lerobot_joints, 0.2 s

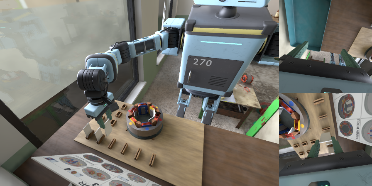R joints 97 43 -76 63 -98 97 -69, 584 -388 1048, 0 0 -100, 100 -4 0, 39. L joints 116 45 -77 70 -88 115 -154, 530 371 1228, 0 0 -100, 0 -100 0, 110. Torso joints 498. Base. Camera 840 -101 1474, -71 -33 -63, -39 92 -5
{"right_j1.pos": 97.1, "right_j2.pos": 43.0, "right_j3.pos": -76.5, "right_j4.pos": 62.8, "right_j5.pos": -98.3, "right_j6.pos": 96.9, "right_j7.pos": -69.1, "right_grip.pos": 36, "left_j1.pos": 116.0, "left_j2.pos": 45.5, "left_j3.pos": -76.6, "left_j4.pos": 70.3, "left_j5.pos": -88.2, "left_j6.pos": 114.8, "left_j7.pos": -153.7, "left_grip.pos": 100, "t1.pos": 497.7, "forward.pos": 0.0, "left.pos": 0.0, "turn_left.pos": 0.0}

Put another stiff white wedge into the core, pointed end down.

{"right_j1.pos": 98.1, "right_j2.pos": 45.7, "right_j3.pos": -75.0, "right_j4.pos": 71.0, "right_j5.pos": -97.1, "right_j6.pos": 100.1, "right_j7.pos": -50.6, "right_grip.pos": 28, "left_j1.pos": 116.0, "left_j2.pos": 45.5, "left_j3.pos": -76.6, "left_j4.pos": 70.4, "left_j5.pos": -88.2, "left_j6.pos": 114.9, "left_j7.pos": -153.6, "left_grip.pos": 100, "t1.pos": 497.6, "forward.pos": 0.0, "left.pos": 0.0, "turn_left.pos": 0.0}
